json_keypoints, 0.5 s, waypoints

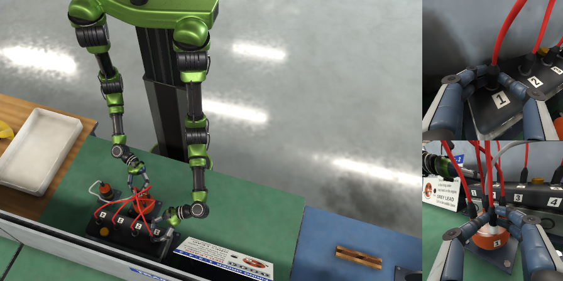R 465 56 127, 87 48 -11, 48 -88 3, 8, tips 0 -13 144, 12 12 146, -12 12 146. L 662 225 168, 83 -45 -33, -48 -88 -1, 14, tips 0 16 144, 12 -16 147, -12 -15 146. Base. Camera 1087 631 1852, -50 -16 -85, -31 95 0
{"right": {"points": [360.6, -0.8, 140.3, 458.6, 68.6, 126.8, 472.2, 43.8, 127.5], "thumb": [0.0, -13.1, 144.3], "index": [11.5, 12.1, 146.2], "middle": [-11.5, 12.3, 145.9]}, "left": {"points": [562.1, 279.4, 207.4, 653.3, 210.2, 167.5, 669.8, 240.2, 167.9], "thumb": [0.0, 16.2, 144.0], "index": [11.5, -15.7, 146.6], "middle": [-11.5, -14.7, 145.5]}, "base": [0.0, 0.0, 0.000]}

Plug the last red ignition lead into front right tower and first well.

{"right": {"points": [360.3, -1.5, 143.1, 460.1, 64.1, 127.4, 469.7, 46.5, 127.8], "thumb": [0.0, 13.4, 129.6], "index": [11.5, -10.7, 135.6], "middle": [-11.5, -8.0, 136.7]}, "left": {"points": [563.5, 278.3, 211.0, 657.2, 215.4, 169.0, 666.9, 233.0, 169.1], "thumb": [0.0, -9.8, 130.1], "index": [11.5, 8.4, 135.6], "middle": [-11.5, 4.7, 137.2]}}
